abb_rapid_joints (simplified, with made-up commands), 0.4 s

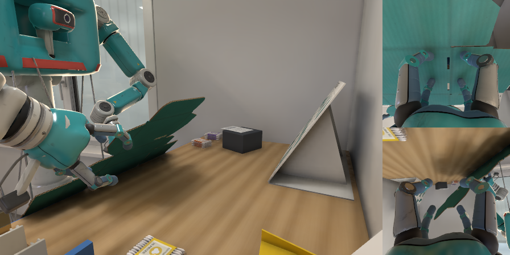R joints 38 53 -55 68 132 -58 -135, 485 -260 933, 8 82 -57, -59 50 64, 70, tips 0 -42 123, 42 0 123, 0 42 123, -41 0 123. L joints 31 24 -94 100 -16 -74 52, 317 68 795, 66 -15 -73, -36 80 -48, 73, tips 0 42 123, 39 0 124, 0 -44 124, -44 0 124. Torso joints 592. Base. Camera 746 -558 1057, -33 92 -20, 94 33 -2
T_ROB_R: MoveAbsJ [38.2,52.7,-55.2,67.6,131.7,-58.2,-135.4], v10, fine, tool0;
T_ROB_R: g_MoveTo 70.0;
T_ROB_R: Set_thumb [0.0,-41.8,123.1];
T_ROB_R: Set_index [41.7,0.0,123.3];
T_ROB_R: Set_middle [0.0,41.6,123.1];
T_ROB_R: Set_ring [-41.4,0.0,122.8];
T_ROB_L: MoveAbsJ [31.0,23.9,-94.4,100.2,-16.0,-73.6,51.9], v10, fine, tool0;
T_ROB_L: g_MoveTo 72.8;
T_ROB_L: Set_thumb [0.0,42.3,123.1];
T_ROB_L: Set_index [39.0,0.0,123.6];
T_ROB_L: Set_middle [0.0,-43.8,123.8];
T_ROB_L: Set_ring [-44.0,0.0,123.6];
Set_torso [591.8];
Set_base [0.0,0.0,0.0];

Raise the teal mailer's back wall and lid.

T_ROB_R: MoveAbsJ [48.2,37.8,-58.7,45.7,131.3,-61.7,-138.4], v300, fine, tool0;
T_ROB_R: g_MoveTo 70.5;
T_ROB_R: Set_thumb [0.0,-42.5,122.7];
T_ROB_R: Set_index [42.5,0.0,123.2];
T_ROB_R: Set_middle [0.0,42.5,123.2];
T_ROB_R: Set_ring [-41.2,0.0,122.9];
T_ROB_L: MoveAbsJ [30.2,23.2,-94.8,98.0,-19.5,-73.1,53.5], v30, fine, tool0;
T_ROB_L: g_MoveTo 71.4;
T_ROB_L: Set_thumb [0.0,41.6,123.3];
T_ROB_L: Set_index [49.2,0.0,124.5];
T_ROB_L: Set_middle [0.0,-42.2,123.0];
T_ROB_L: Set_ring [-41.0,0.0,123.3];
